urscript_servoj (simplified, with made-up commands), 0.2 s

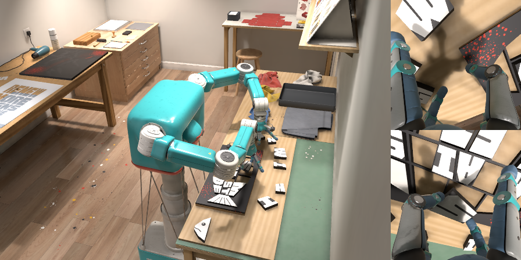R joints 79 15 -70 91 78 -93 24, 384 33 81, -1 -1 -100, 42 91 -1, 55, tips 0 -34 123, 88 0 115, 0 35 123, -90 0 114. L joints 67 68 -71 119 -97 80 -11, 398 259 76, 1 -3 -100, 23 -97 3, 47, tips 0 30 123, 93 0 111, 0 -30 123, -92 0 113. Torso joints 420. Base. Camera 663 -1400 1212, -30 79 -54, 94 33 -4
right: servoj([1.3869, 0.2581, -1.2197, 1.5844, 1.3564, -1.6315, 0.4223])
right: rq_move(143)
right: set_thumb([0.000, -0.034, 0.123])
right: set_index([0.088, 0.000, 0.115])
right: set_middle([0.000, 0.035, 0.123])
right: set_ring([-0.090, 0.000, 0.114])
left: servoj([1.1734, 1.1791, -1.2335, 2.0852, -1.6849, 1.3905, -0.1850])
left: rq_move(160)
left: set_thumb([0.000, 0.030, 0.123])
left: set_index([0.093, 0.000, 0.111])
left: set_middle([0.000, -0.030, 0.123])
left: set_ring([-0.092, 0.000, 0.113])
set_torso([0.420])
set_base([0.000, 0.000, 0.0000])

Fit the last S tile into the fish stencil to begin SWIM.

right: servoj([1.4458, 0.1049, -1.2356, 1.4105, 1.3535, -1.5986, 0.1814])
right: rq_move(173)
right: set_thumb([0.000, -0.030, 0.123])
right: set_index([0.090, 0.000, 0.114])
right: set_middle([0.000, 0.029, 0.122])
right: set_ring([-0.091, 0.000, 0.113])
left: servoj([1.1533, 1.2371, -1.2245, 1.9387, -1.6452, 1.3818, -0.3129])
left: rq_move(158)
left: set_index([0.097, 0.000, 0.108])
left: set_middle([0.000, -0.031, 0.123])
left: set_ring([-0.094, 0.000, 0.110])
set_base([0.000, 0.000, -0.0001])
